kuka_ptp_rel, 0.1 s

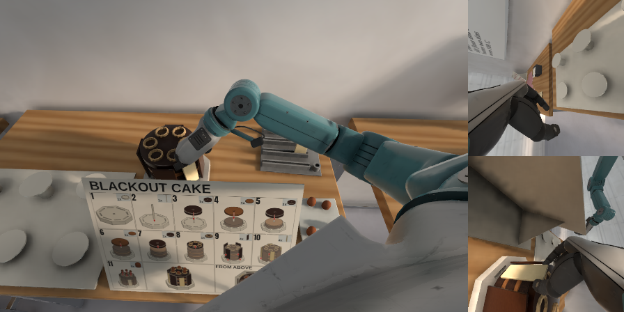R joints 34 37 -38 108 70 -66 -71, 457 -115 1022, 49 12 -87, -23 97 0, 19, tips 15 24 124, 15 71 125, 7 44 63. L joints 55 59 -63 111 25 -94 50, 472 409 1052, -14 48 -87, -97 -26 1, 21, tips 15 -22 124, 16 -72 126, 6 -43 74. Torso joints 435. Base. Head -31 52. Camera 97 -38 1485, 53 -31 -79, -51 -86 0

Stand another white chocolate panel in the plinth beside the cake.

R: PTP_REL {A1 -0.49, A2 -0.20, A3 -0.31, A4 -0.74, A5 -0.20, A6 0.75, A7 -0.78}
R: GRIP(3.9)
L: GRIP(21.0)
